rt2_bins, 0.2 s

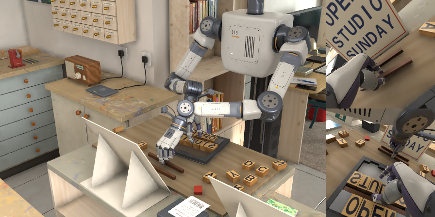R 458 1 60, -5 33 -94, 99 16 0, 32, tips 16 15 124, 16 78 125, 6 45 63, -10 42 57, -22 41 51. L 656 8 35, 0 0 -100, -100 0 0, 0, tips 15 -37 124, 16 -58 126, 6 -44 72, -10 -40 64, -21 -39 58. Base. Camera 1596 930 825, -65 -65 -39, -70 72 -2

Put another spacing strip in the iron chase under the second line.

0 141 90 130 123 126 119 167 128 128 128 128 128 128 128 126 132 128 127 132 127 127 132 123 128 149 128 128 128 255 128 128 128 128 128 128 128 128 126 128 128 126 128 127 126 128 128 128
